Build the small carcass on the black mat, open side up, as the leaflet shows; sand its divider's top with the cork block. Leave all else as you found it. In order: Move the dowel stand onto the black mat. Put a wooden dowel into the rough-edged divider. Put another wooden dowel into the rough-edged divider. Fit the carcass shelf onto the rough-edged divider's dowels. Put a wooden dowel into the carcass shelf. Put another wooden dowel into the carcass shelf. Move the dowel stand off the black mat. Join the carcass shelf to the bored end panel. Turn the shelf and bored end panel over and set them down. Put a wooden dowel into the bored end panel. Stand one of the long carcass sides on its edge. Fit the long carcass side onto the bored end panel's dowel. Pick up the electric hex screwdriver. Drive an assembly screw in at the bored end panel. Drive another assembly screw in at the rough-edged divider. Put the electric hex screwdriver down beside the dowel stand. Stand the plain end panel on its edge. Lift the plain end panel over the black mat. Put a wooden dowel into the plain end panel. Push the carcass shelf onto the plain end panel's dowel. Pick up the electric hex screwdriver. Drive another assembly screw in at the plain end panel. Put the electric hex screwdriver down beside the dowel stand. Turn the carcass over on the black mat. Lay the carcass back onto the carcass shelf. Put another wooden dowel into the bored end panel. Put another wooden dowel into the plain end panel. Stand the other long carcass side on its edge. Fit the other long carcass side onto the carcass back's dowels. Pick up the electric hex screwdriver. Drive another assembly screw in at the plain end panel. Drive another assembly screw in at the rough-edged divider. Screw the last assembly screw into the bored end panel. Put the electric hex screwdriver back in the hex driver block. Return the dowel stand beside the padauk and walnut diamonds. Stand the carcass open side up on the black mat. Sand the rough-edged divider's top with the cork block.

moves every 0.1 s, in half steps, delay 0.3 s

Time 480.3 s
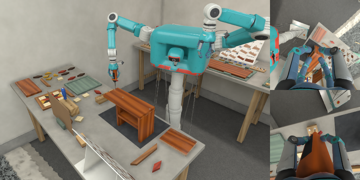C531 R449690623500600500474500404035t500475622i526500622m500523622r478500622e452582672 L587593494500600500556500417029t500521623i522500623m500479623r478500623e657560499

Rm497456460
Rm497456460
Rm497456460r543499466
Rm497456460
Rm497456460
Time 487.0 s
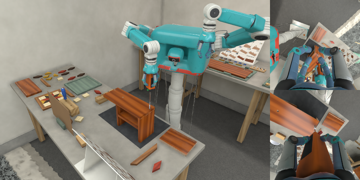C531 R519634496500600500550500413035t500475622i526500622m500523622r478500622e489576562 L587593493500600500556500417029t500521623i522500623m500479623r478500623e657560499

Rm497456459
Rm497456459r543499464
R501494502m497456459r543499464
Rm497456459r543499464
Rm497456459r543499464
R503496503m497456459r543499464
R503500505m497456459r543499464
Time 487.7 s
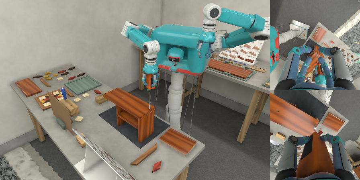C531 R519634496500600500550500413035t500475622i526500622m500523622r478500622e489576563 L587593493500600500556500417029t500521623i522500623m500479623r478500623e657560499

R503504505m497456459r543499464
R501506502m497456459r543499464
R501508502m497456460r543499464
R501508502m497456460r543499464
R503506503m497456460r543499464
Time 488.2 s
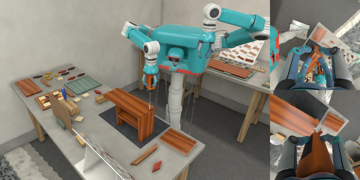C531 R519636496500600499550500413035t500475622i526500622m500523622r478500622e489577562 L587593493500600500556500417029t500521623i522500623m500479623r478500623e657560499

R503504503m497456460r543499464
R501506502m497456460r543499464
R501506502m497456460r543499464
R501506502i456499465m497456460r543499464
R501506502i456499465m497456460r543499464
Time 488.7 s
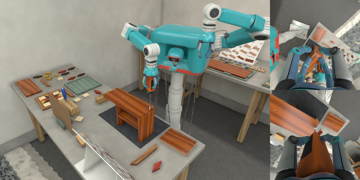C531 R519639496500600500550500413035t500475622i526500622m500523622r478500622e489578562 L587593493500600500556500417029t500521623i522500623m500479623r478500623e657560499

R501494502i456499465m497456460r543499464
Ri456499465m497456460r543499464
Rm497456460r543499464
Rm497456460r543499464
Ri456499465m497456460r543499464
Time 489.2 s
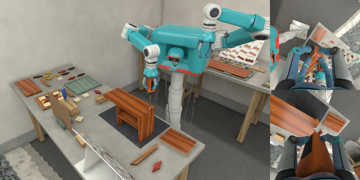C531 R519640496500600500550500413035t500475622i526500622m500523622r478500622e489579562 L587593493500600500556500417029t500521623i522500623m500479623r478500623e657560499

Ri456499465m497456460r543499464
R501496502i456499465m497456460r543499464
R501502502i456499465m497456460r543499464
R501508502i456499465m497456460r543499464
R501512504i456499465m497456460r543499464
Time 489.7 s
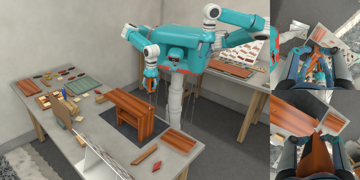C531 R519640496500600500550500413035t500475622i526500622m500523622r478500622e489579562 L587593493500600500556500417029t500521623i522500623m500479623r478500623e657560499

R499516502502500501500i456499465m497456460r543499464
R499518502m497456460r543499464
R499518502m497456460r543499464
R499518502m497456460r543499464
R499520502m497456460r543499464
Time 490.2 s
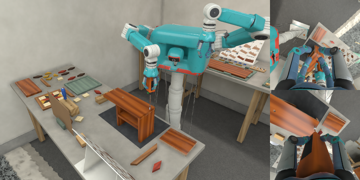C531 R519640496500600499550500413035t500475622i526500622m500523622r478500622e489579562 L587593494500600500556500417029t500521623i522500623m500479623r478500623e657560499

Rm497456460r543499464
Rm497456460r543499464
R499518502m497456460r543499464
R499518502m497456460r543499464
R501518502m497456460r543499464
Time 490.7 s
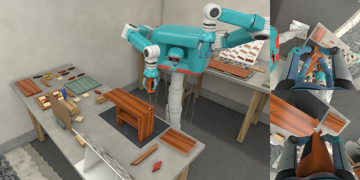C531 R519641496499600499550500414035t500475622i526500622m500523622r478500622e489580562 L587593494500600500556500417029t500521623i522500623m500479623r478500623e657560499

R501518502m497456460r543499464
R499518502m497456460
R499518502m497456460
R499518502m497456460
R499518502m497456460
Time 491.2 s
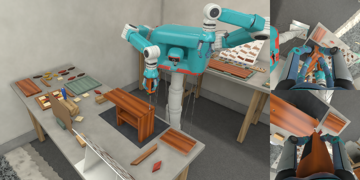C531 R519641496499600499551500414035t500475622i526500622m500523622r478500622e489580562 L587593494500600500556500417029t500521623i522500623m500479623r478500623e657560499

R499518502m497456460
R501518502m497456460
R501518502m497456460
R499518502m497456460
R499518502t499533478m497456460
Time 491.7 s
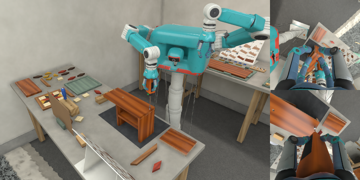C531 R519642496500600499551500414035t500475622i526500622m500523622r478500622e489581561 L587593494500600500556500417029t500521623i522500623m500479623r478500623e657560499

R499518502m497456460
R499518502m497456460
R499518502m497456460
R499518502m497456460
R499518502m497456460
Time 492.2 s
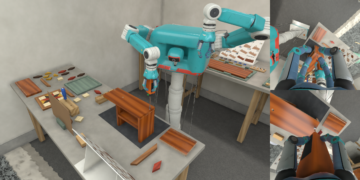C531 R519643496499600499551500414035t500475622i526500622m500523622r478500622e489581561 L587592494500600500556500417029t500521623i522500623m500479623r478500623e657560499

R499518502t499533478m497456460
R499518502t499533478m497456460
R499518502t499533478m497456460
R499518504t499533478m497456460
R499518504t499533478m497456460
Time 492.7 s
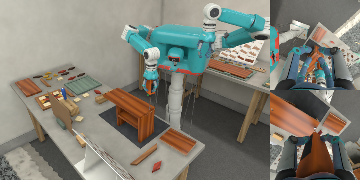C531 R519644496499600499552500414035t500475622i526500622m500523622r478500622e489581561 L587592494500600500556500417029t500521623i522500623m500479623r478500623e657560499

R499518502t499533478i457499465m497456460
Rt499533478m496456460
Rt499533478m496456460
Rt499533478i457499465m496456460
Rt499533478i457499465m496456460
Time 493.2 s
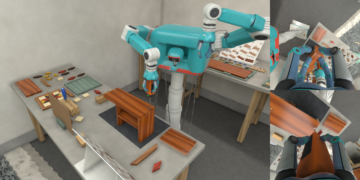C531 R519644496499600499552500415035t500475622i526500622m500523622r478500622e488582561 L587592494500600500556500417029t500521623i522500623m500479623r478500623e657560499

Rt499533478i457499465m496456460
Rt499533478i457499465m496456459
Rt499533478m496456459
R499514502t499533478m496456459
R499516502t499533478m496456459r544499463
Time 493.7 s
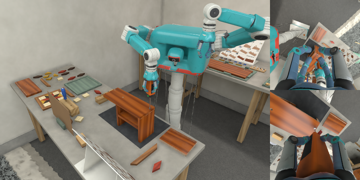C531 R519645496499600500552500415035t500475622i527500622m500523622r478500622e488582561 L587593494500600500556500417029t500521623i522500623m500479623r478500623e657560499

R499518504t499533478m496456459
R499518502t499533478m496456459
R499518502t499533478m496456460
R499518502t499533478m496456459
R499520502t499533478m496456459
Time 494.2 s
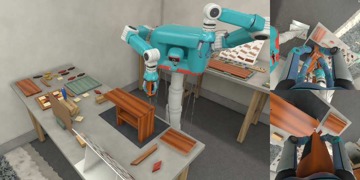C531 R519646496499600499552500415035t500475622i527500622m500523622r478500622e488582561 L587592494500600500556500417029t500521623i522500623m500479623r478500623e657560499

Rt499533478m496456459
Rt499533478m496456459
R499518502t499533478m496456459
R499520502t499533478m496456459
Rt499533478m496456459
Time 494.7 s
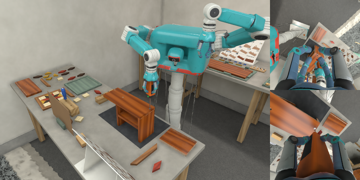C531 R519646496499600499553500415035t500475622i527500622m500523622r478500622e488583561 L587592494500600500556500417029t500521623i522500623m500479623r478500623e657560499

Ri455500464m500456461r543500462
R499518502
R499518502
R499518504
R499518502
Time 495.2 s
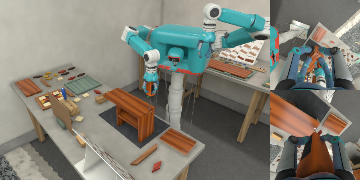C531 R519647496499600499553500415035t500475622i527500622m500523622r478500622e488583561 L587592494500600500556500417029t500521623i522500623m500479623r478500623e657560499

R499518502
R499520502
hold
hold
hold
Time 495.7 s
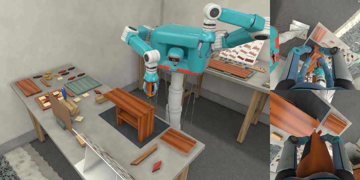C531 R519647496499600499554500416035t500475622i527500622m500523622r478500622e488583561 L587592494500600500556500417029t500521623i522500623m500479623r478500623e657560499

hold
hold
hold
hold
hold
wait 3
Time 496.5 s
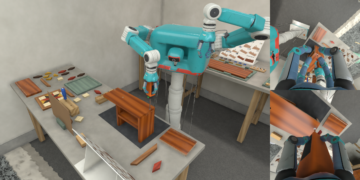C531 R519647496499600499554500416035t500475622i527500622m500523622r478500622e488583561 L587592494500600500556500417029t500521623i522500623m500479623r478500623e657560499

hold
hold
hold
R498516501501500498500
R498510501501488498500
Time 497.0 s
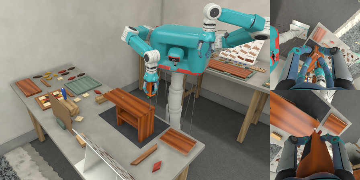C531 R519647496499600499554500416035t500475622i527500622m500523622r478500622e488583561 L587592494500600500556500417029t500521623i522500623m500479623r478500623e657560499

R498506501502494499500
R499504502
R501502504500504500500
R501502504
hold
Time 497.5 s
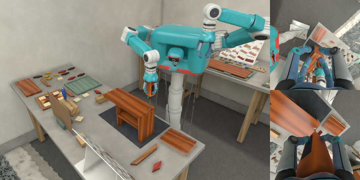C531 R519647496500600500560500420035t500475622i527500622m500523622r478500622e488584561 L587593493500600500556500417029t500521623i522500623m500479623r478500623e657560499

hold
hold
R499498502502500501500
R499488502
R500476508500500500500
R492462529500504500500
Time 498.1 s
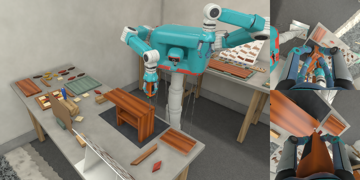C531 R519647496500600500561500420035t500475622i527500622m500523622r478500622e488584561 L587593493500600500556500417029t500521623i522500623m500479623r478500623e657560499

R481460557500508500500
R467474588500512500500e426456555
R459490611502516501500e415460571
R456498621502518501500e417466582
R454502622500520500500e422474587
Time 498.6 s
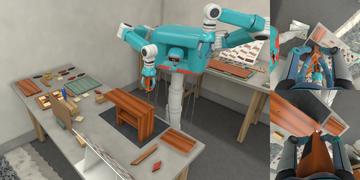C531 R514641508500600500556500417035t500475622i526500622m500523622r478500622e477576569 L587593493500600500556500417029t500521623i522500623m500479623r478500623e657560499

R451508615500528500500e430482587
R448518604502540501500e441490584
R445528593502554501500e450498580
R443532582502566501500e458504576
R443536576502570501500e462508575
